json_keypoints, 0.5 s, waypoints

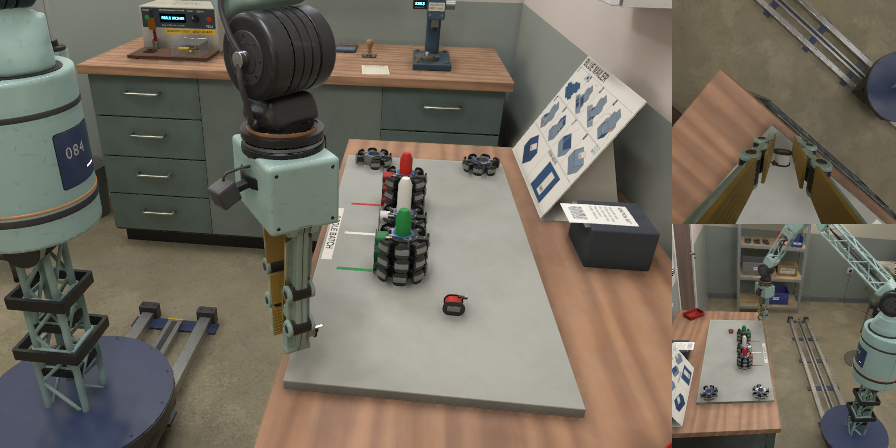R 679 -482 925, 1 0 -100, -55 83 -1, 30. Base. Camera 806 -1071 1384, -10 88 -46, 99 12 1
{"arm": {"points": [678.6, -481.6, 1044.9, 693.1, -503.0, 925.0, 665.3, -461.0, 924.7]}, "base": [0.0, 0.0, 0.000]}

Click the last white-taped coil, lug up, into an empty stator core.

{"arm": {"points": [688.7, -293.6, 1054.2, 692.5, -297.4, 933.9, 679.8, -282.0, 934.7]}, "base": [-0.1, 0.1, 0.000]}
